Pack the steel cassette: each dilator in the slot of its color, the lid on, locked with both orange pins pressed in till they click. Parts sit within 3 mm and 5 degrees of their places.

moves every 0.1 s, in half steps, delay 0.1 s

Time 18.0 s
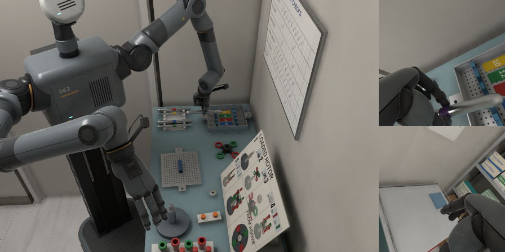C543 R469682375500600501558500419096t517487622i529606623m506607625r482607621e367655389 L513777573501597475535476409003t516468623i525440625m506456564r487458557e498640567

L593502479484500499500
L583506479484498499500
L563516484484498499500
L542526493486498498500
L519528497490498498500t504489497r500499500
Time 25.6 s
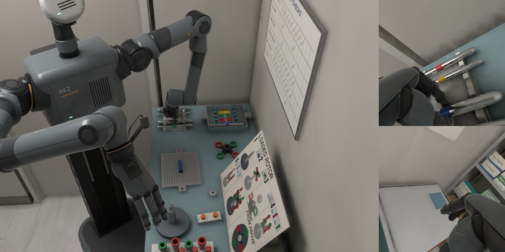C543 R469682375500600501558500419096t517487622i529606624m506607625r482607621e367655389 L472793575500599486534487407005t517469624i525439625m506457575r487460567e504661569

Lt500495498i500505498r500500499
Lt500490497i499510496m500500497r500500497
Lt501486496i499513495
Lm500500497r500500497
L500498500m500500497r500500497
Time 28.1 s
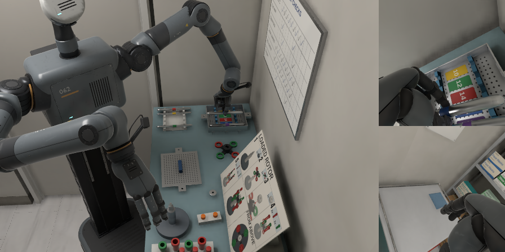C543 R469682375500600501558500419096t517487622i529606624m506607625r482607621e367655389 L537780574500594465539468414002t516467623i525441625m506455564r486457557e502649567

L506522501496500497500
L500512502498500498500
L498504502
hold
hold
L498506500
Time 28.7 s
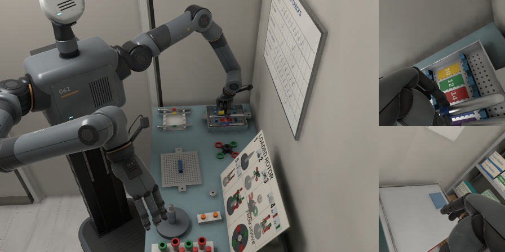C543 R469682375500600501558500419096t517487622i529606624m506607625r482607621e367655389 L538784574501593463539465415002t517467623i525441625m506455564r486457557e503654567

L498514498500502498500
L498520498500504498500
L498522500
L500518502500502500500
L500514500
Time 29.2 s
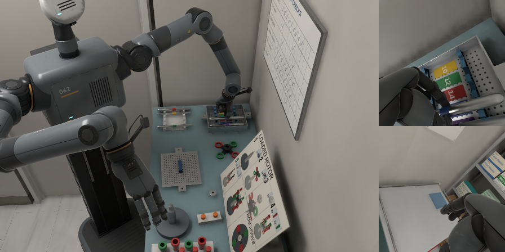C543 R469682375500600501558500419096t517487622i529606623m506607625r482607621e367655389 L538788574501593463537465414002t517467623i525441625m506455564r486457557e504657567

L500512500
L500512500
L498510500
L498508500
hold
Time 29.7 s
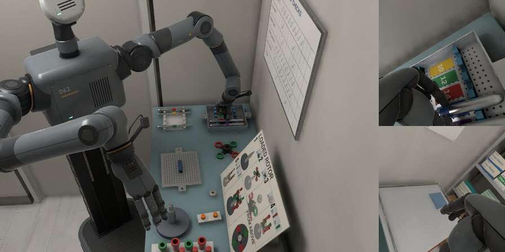C543 R469682375500600501558500419096t517487622i529606623m506607625r482607621e367655389 L538792574501593463537465414002t517467623i525441625m506455564r486457557e505661567

hold
hold
Lt502494499i499507498
Lt499500500i500501500
Lt500501500i500499500
Lt500502500i500499500
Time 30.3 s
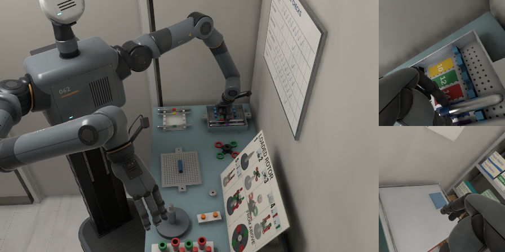C543 R469682375500600501558500419096t517487622i529606624m506607625r482607621e367655389 L538793574501593463537465414003t516468623i525440625m506455564r486457557e505661567

Lt500503500i500498500
hold
Lt500503500i500499499
hold
L500498500
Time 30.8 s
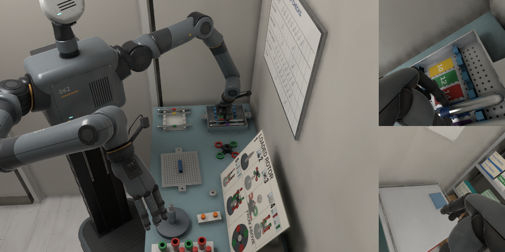C543 R469682375500600501558500419096t517487622i529606624m506607625r482607621e367655389 L538793574501593463537465414005t516469623i525438625m506455564r486457557e505661567

L500494502t500503500
L499482504
L501470508
L494458509t500500501m500501505r500501504
L486446510502500500500i500499501m500500506r500502506
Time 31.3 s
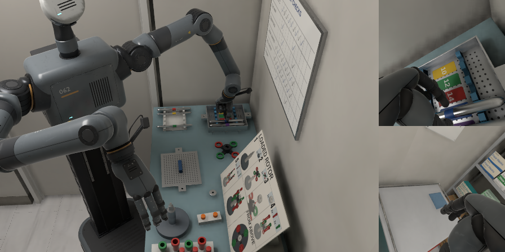C543 R469683375500600501558500419096t517487622i529606624m506607625r482607621e367655389 L538788575501593463537465414008t516472623i525437624m506455564r486458557e504658567

L467448515504500499500m500500506r500502507
L443464523506500499500m500500506r500501505
L422480528508500501500m500500505r500500504
L412492532508500501500
L405498535510500502500m500500502
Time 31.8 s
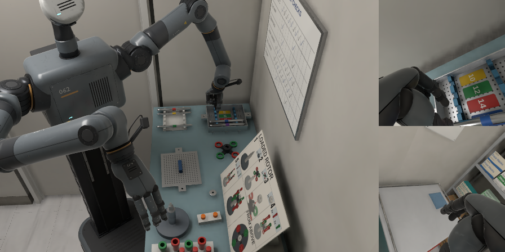C543 R469682375500600501558500419096t517487622i529606623m506607625r482607621e367655389 L524778581501595468536470412008t516471624i525436625m506456574r487460566e500644567

L403500536510500502500
L403502534510500502500
L403502534512500500500
L405500533512500500500
L403500532510500502500
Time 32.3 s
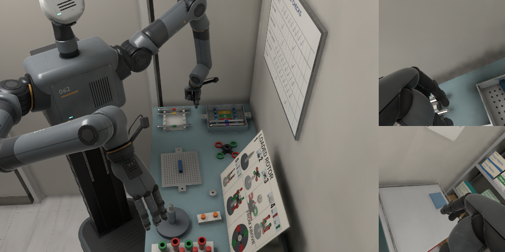C543 R469682375500600501558500419096t517487622i529606623m506607625r482607621e367655389 L497778591501598478536479409008t516471624i525436625m506456575r487460566e498640567

L405502533510500502500
L409504533512500502500
L422514528512500502500
L446526519512500500500
L472530511510500500500
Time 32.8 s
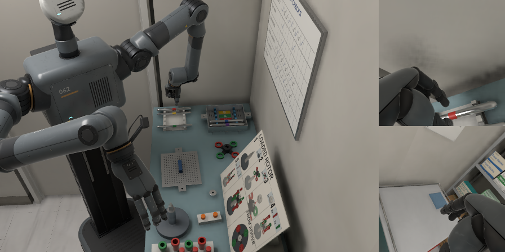C543 R469682375500600501558500419096t517487622i529606623m506607625r482607621e367655389 L473780599501599487536487408008t516471624i525436625m506456575r487460567e500646568

L489528502508500501500
L500518500
L502508498
hold
hold
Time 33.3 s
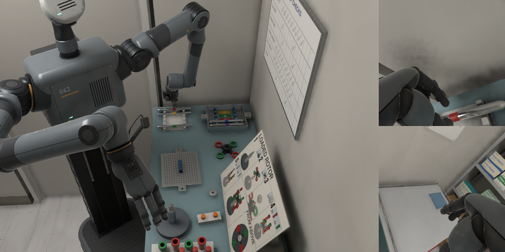C543 R469682375500600501558500419096t517487622i529606624m506607625r482607621e367655389 L471786600500600491536492407008t516471624i525436625m506456575r487460567e501653570

hold
L500508500t501499500i500501500
L500518500502502498500
L500526500t500499500
L500530498
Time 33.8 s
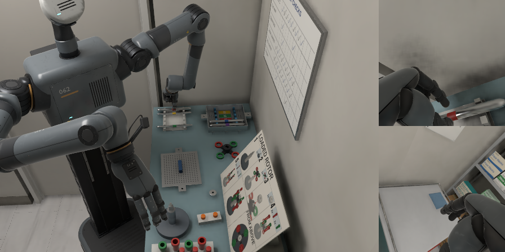C543 R469682375500600501558500419096t517487622i529606623m506607625r482607621e367655389 L471788600501600492535492407007t517470624i525437625m506456575r487460567e502656571

L500524498
L500514500
L498506500
hold
L500500500
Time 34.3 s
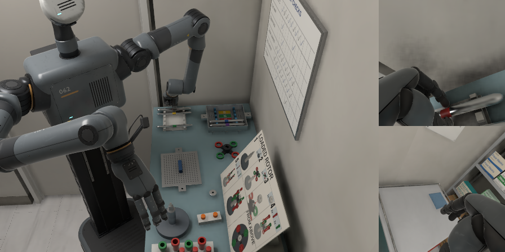C543 R469682375500600501558500419096t517487622i529606623m506607625r482607621e367655389 L471793600501600492535492407007t517470624i525437625m506456575r487460567e502661572

hold
Lt500497500i499504500
Lt500494500i499506500
Li499506500
Lt500499499
Lt501495498i499507497m500500499
Lt501489496i499511495m500500497r500500497
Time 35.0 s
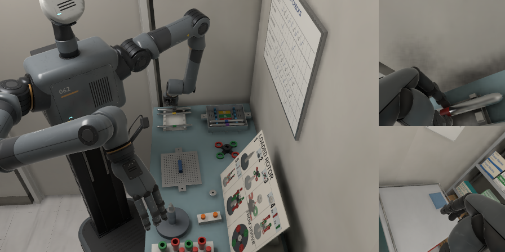C543 R469682375500600501558500419096t517487622i529606623m506607625r482607621e367655389 L471793600501600492535492407002t516467624i525441626m506456575r487460567e502661572

Lt502485495i499513494
L500496500m500500497r500500497
L500492500t503487496m500500497r500500497
L500480500m500500497r500500497
L500464500m500500497r500500497
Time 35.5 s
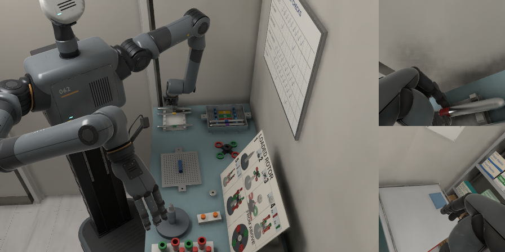C543 R469682375500600501558500419096t517487622i529606624m506607625r482607621e367655389 L471792600501600492535492407000t515466623i524443625m506456571r487459563e502660572

L504448499
L517442495498500500500m500500497r500499497
L540452489496498501500
L564468482494498501500t504487496m500500497r500499498
L585484478494500499500e489466494
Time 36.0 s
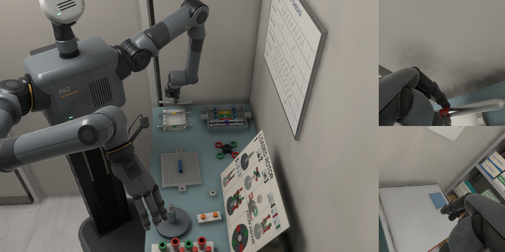C543 R469682375500600501558500419096t517487622i529606623m506607625r482607621e367655389 L476780599501600491536492407000t515466623i524443625m506456566r487459558e500646568

L595496475494498499500m500499498r500499499
L598500474492498501500
L598500474492498501500
L598500474492498501500
L596500473492498499500
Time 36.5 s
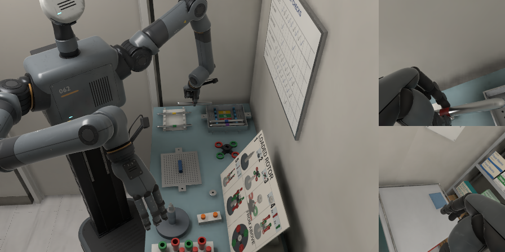C543 R469682375500600501558500419096t517487622i529606624m506607625r482607621e367655389 L501778592500599485538486408001t515466623i524443625m506455564r486457557e499641567

L596500473492500499500
L598500472492500499500
L593502475492498499500
L585506476492498499500
L564518482494498499500
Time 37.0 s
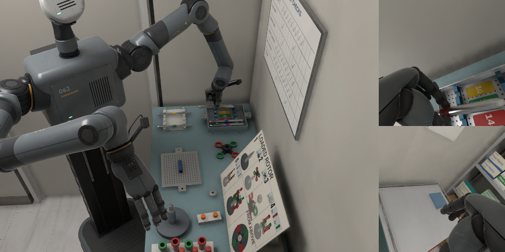C543 R469682375500600501558500419096t517487622i529606623m506607625r482607621e367655389 L528778584501598478539480410001t515466623i524443625m506455564r486457557e501646567

L540528489494498499500
L519528495
L506520501498500500500
L500510502498500500500
hold
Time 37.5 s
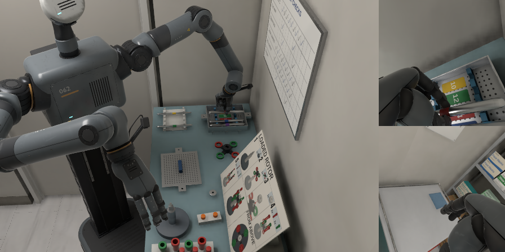C543 R469682375500600501558500419096t517487622i529606623m506607625r482607621e367655389 L538784581501596474541476412001t515466623i524443625m506455564r486457557e504655568

hold
hold
L498506500500498500500
L498514500t505487496i499513495
L500520500500496500500
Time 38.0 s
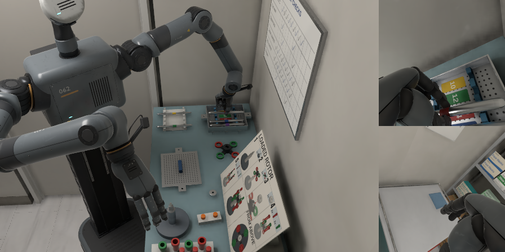C543 R469682375500600501558500419096t517487622i529606624m506607625r482607621e367655389 L538785582501596473541475412001t515466623i524443625m506455564r486457557e504656568

L500522500
L500518500
L498514500
L500510500
L500510500
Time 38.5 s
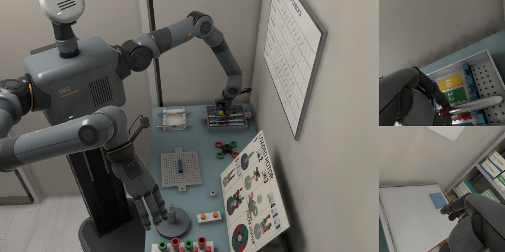C543 R469682375500600501558500419096t517487622i529606623m506607625r482607621e367655389 L538790582501596473543475413001t517466623i524443625m506455564r486457557e505661568

L500510500
L500508500
L500504500
hold
hold
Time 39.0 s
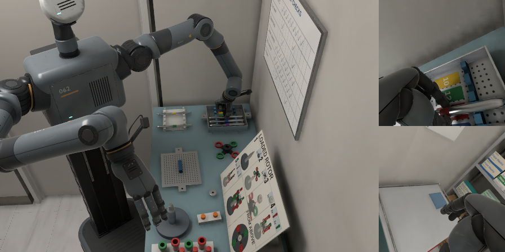C543 R469682375500600501558500419096t517487622i529606623m506607625r482607621e367655389 L538793582501596473542475413001t516466623i524443625m506455564r486457557e505663568

hold
Lt502493499i499507498
Lt499500500i500501500
Lt500501500i500499500
Lt500501500i500499500
Lt501502500i500498500
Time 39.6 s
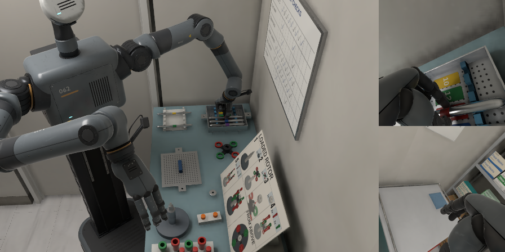C543 R469682375500600501558500419096t517487622i529606624m506607625r482607621e367655389 L538793582501596473542475413003t515468623i525441625m506455564r486457557e505663568

hold
Li500499499
Lt500502499
hold
Lt500502500
L500498500
L500494502
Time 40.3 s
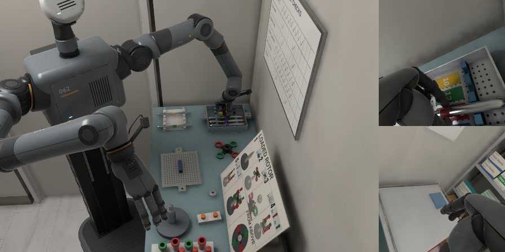C543 R469682375500600501558500419096t517487622i529606624m506607625r482607621e367655389 L538793582501596473543475413006t516470622i525439624m506455564r486457557e505663568

L500484502
L499472504t501500500i500499500m500500501
L495458507t500499500m500501505r500501505
L487446506t500499500i500499500m500502507
L471448505502500500500m500501507r500501505
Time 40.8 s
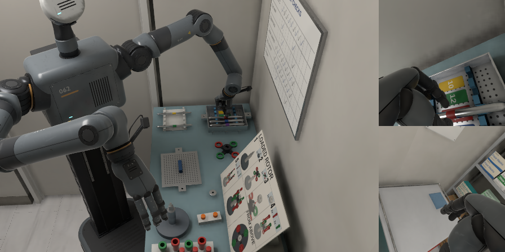C543 R469683375500600501558500419096t517487622i529606623m506607625r482607621e367655389 L538787583502596473542475413007t516471623i525439624m506455565r487458558e504657568

L448462508506500501500m500500506r500501505
L425478510508500501500r500501505
L411492511508500501500
L405500512510500502500m500500501
L402500514510500502500
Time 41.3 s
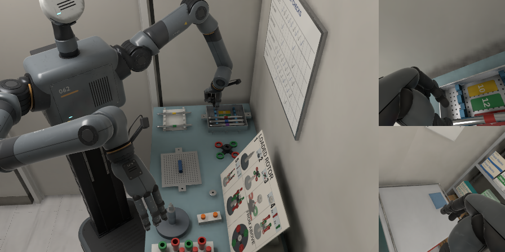C543 R469682375500600501558500419096t517487622i529606624m506607625r482607621e367655389 L522778585501598479542480412006t516470623i525438624m506456574r487460566e500644567

L401500512510500502500
L403502512510500500500
L403502512510500502500
L403502512510500502500
L405504512512500502500
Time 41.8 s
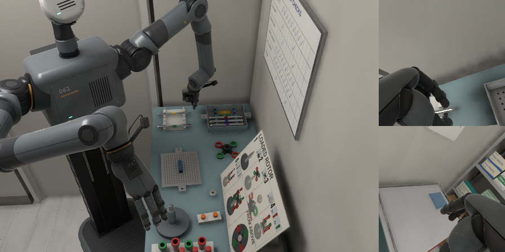C543 R469682375500600501558500419096t517487622i529606623m506607625r482607621e367655389 L495778589501599488542488410006t516470623i525438624m506457575r487460567e499642566

L409506511512502502500
L428514508512502500500
L448524506510500500500
L471530503508500501500
L489526502508500501500
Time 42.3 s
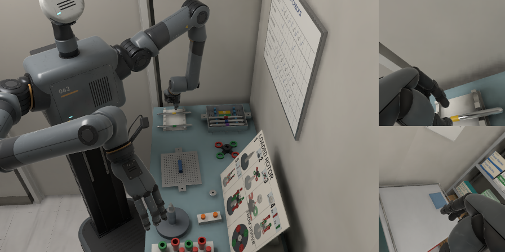C543 R469682375500600501558500419096t517487622i529606624m506607625r482607621e367655389 L473782591501600497541497409006t516470623i525438624m506457575r487460567e501650568

L498518500
L500508498
hold
hold
hold
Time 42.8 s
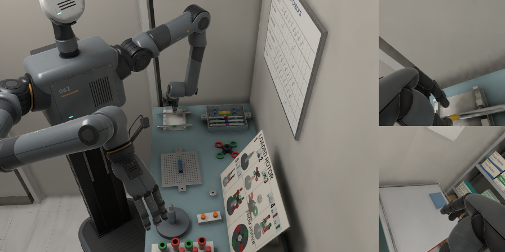C543 R469682375500600501558500419096t517487622i529606624m506607625r482607621e367655389 L472786591500600500541500409006t516470623i525438624m506457575r487460567e502656570

Lt501500500i500499500
Lt501496499i500503499m500500499r500500499
Lt500499501i500500501m500499500r500501500
Lt500499500i500501500r500501500
Lt501494499i500506499m500500498r500500498
Lt500500501i500501500m500500501r500499500
L500504500t500501501
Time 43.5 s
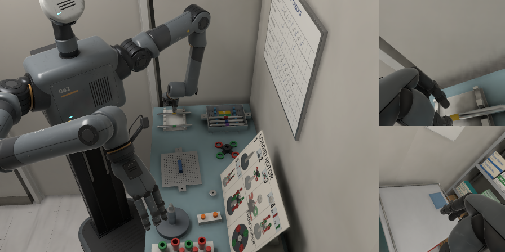C543 R469682375500600501558500419096t517487622i529606624m506607625r482607621e367655389 L472786591500600500541500409002t517467623i525441624m506456574r487460566e502655570

L500514500i500497501
L500524502500502500500t500501500r500500501
L500530500
L500526500
L500520500
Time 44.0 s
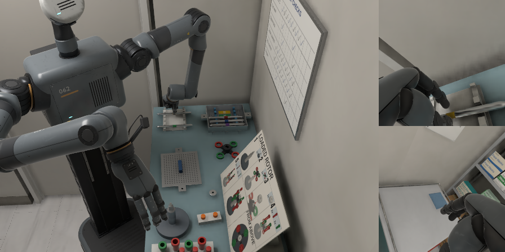C543 R469682375500600501558500419096t517487622i529606624m506607625r482607621e367655389 L472791592500600500540500409004t517468624i525440625m506456575r487460567e503662571

L500512500
hold
hold
hold
Lt500494500i500505500
hold
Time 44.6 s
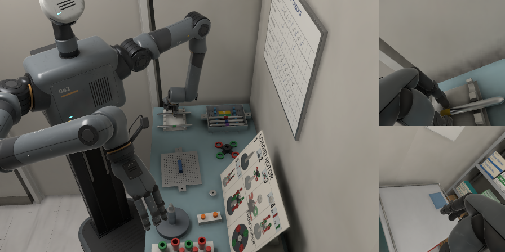C543 R469682375500600501558500419096t517487622i529606623m506607625r482607621e367655389 L472793592500600500540500408002t517467624i525440625m506456575r487460567e503663571

Lt500494500i500506500
Lt500497499i500503499
Lt501492497i499508497m500500498r500500498
Lt502488495i499512494m500500497r500500497
L500498500t502486495i499513494m500500497r500500497
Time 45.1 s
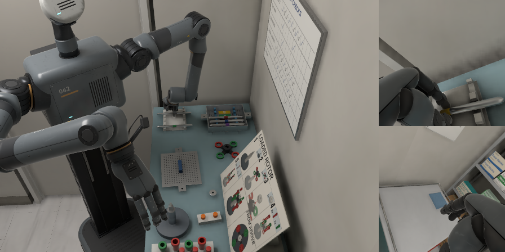C543 R469682375500600501558500419096t517487622i529606623m506607625r482607621e367655389 L472793592500600500540500408000t516464624i524443625m506456574r487459566e503663571

L500496500i499513495m500500497r500500497
L498486500m500500497r500500497
L498474500m500500497r500500497
L502460500t504487496m500500497r500500497
L508444501502500500500
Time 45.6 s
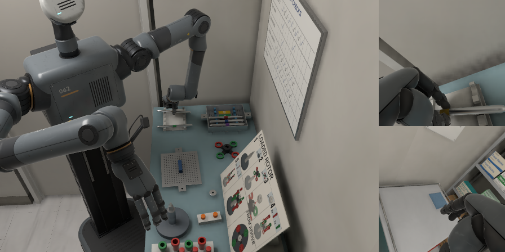C543 R469682375500600501558500419096t517487622i529606624m506607625r482607621e367655389 L472789592500600500540500408000t515463623i524444625m506456569r487459561e503660571

L524444500504500501500m500500497r500499497
L549458500508498499500
L573476502512498500500m500500497r500499498
L590490505514498500500
L599498502514498500500
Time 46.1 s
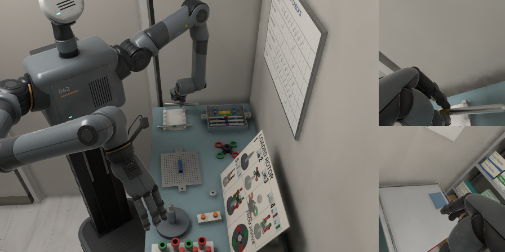C543 R469682375500600501558500419096t517487622i529606623m506607625r482607621e367655389 L484778592500600508541508409000t515463623i524444625m506456565r487458557e501648567

L599500502516498501500
L597500502516498499500
L597500504516498499500m500499499r500499499
L597500502516498499500
L599500502514498498500
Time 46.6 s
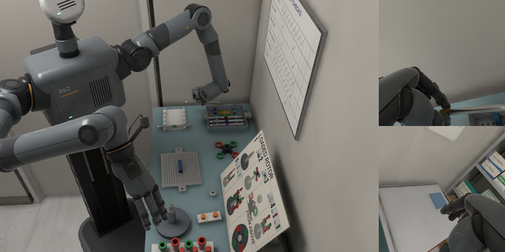C543 R469682375500600501558500419096t517487622i529606623m506607625r482607621e367655389 L512778594499597523543521412000t515463623i524444625m506455564r486458557e503653567

L597502502516498499500
L591504501516498499500e519554485
L575512502516500499500
L553524501514500498500
L526530500512500498500t505487496
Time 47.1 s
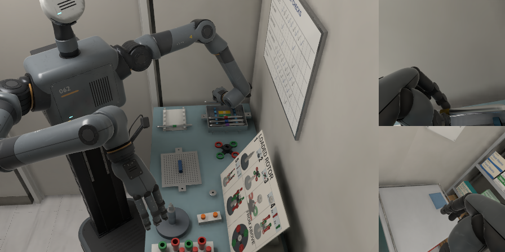C543 R469682375500600501558500419096t517487622i529606624m506607625r482607621e367655389 L535780595498593537545534417000t515463623i524444625m506455564r486457556e507666565

L509526497510500500500
L500516500506500499500
L498508500
hold
hold
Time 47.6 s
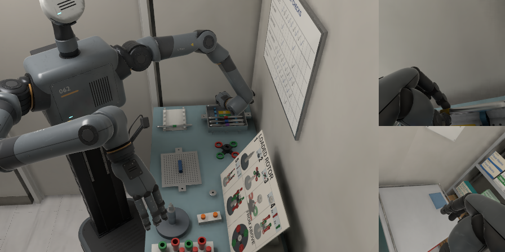C543 R469682375500600501558500419096t517487622i529606624m506607625r482607621e367655389 L538785595499590543546539420000t516463623i524444625m506455564r486457556e509676562

hold
L500506502
L500514502
L500520500
L500520500
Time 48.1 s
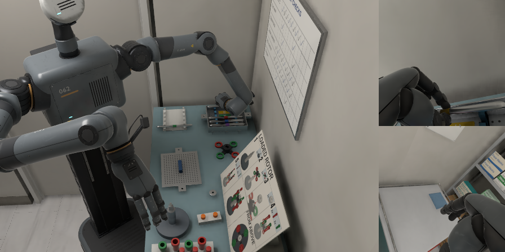C543 R469682375500600501558500419096t517487622i529606623m506607625r482607621e367655389 L538787595499590543546539420000t516463623i524444625m506455564r486457556e509678562

L500520500500498500500
L500514500
L498512500
L500512500
L500510500
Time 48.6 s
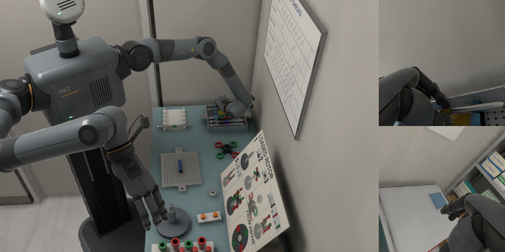C543 R469682375500600501558500419096t517487622i529606623m506607625r482607621e367655389 L538792595498590543547539420000t516463623i524444625m506455564r486457556e508683561

L500506500
L500504500
hold
hold
hold
Lt502494498i499507497
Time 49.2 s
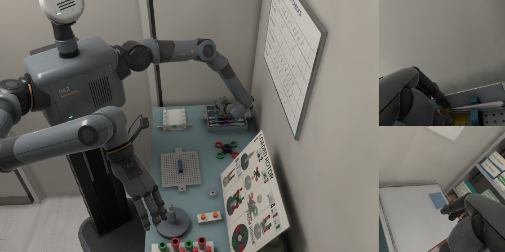C543 R469682375500600501558500419096t517487622i529606624m506607625r482607621e367655389 L538793595498590543546539420000t516463623i524444625m506455564r486457556e508685560

Lt500501500i500501500
Li500499500
Lt500502500i500498500
Lt500503500
Lt500504500i500497500
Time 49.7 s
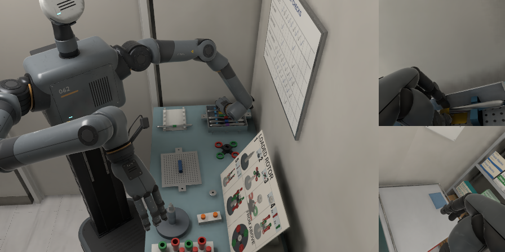C543 R469683375500600501558500419096t517487622i529606623m506607625r482607621e367655389 L538793595498590543546539420000t516464623i524442625m506455564r486457556e508685560

Lt500504501
Lt500505501i500496500
L500498500
L500494498t500506501i500495500
L501484496
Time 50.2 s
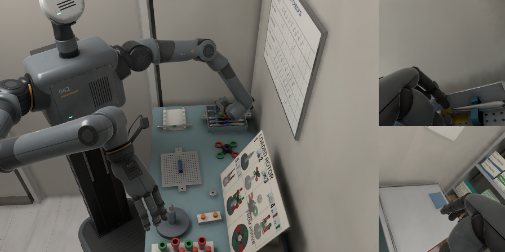C543 R469683375500600501558500419096t517487622i529606624m506607625r482607621e367655389 L538793595498590543546539420002t516467623i525441624m506455564r486457556e508685560

L501472492t500501500i500497501
L496458489t500498500i500500501
L488446488498500500500i500502500m500501504r500501503
L470450485494502499500m500500506r500502506
L445464479492502501500m500500506r500502508
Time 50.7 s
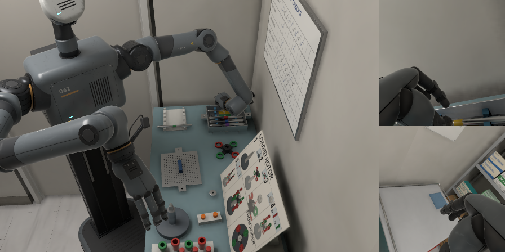C543 R469682375500600501558500419096t517487622i529606623m506607625r482607621e367655389 L536783592499591542546537420004t516468623i525439625m506455566r487458558e509675562

L423478473488502502500m500500506r500501506
L412490469486502502500m500501505r500500504
L406498468486502502500m500501504
L404500466484502501500r500500502
L406498466484502501500t501500500
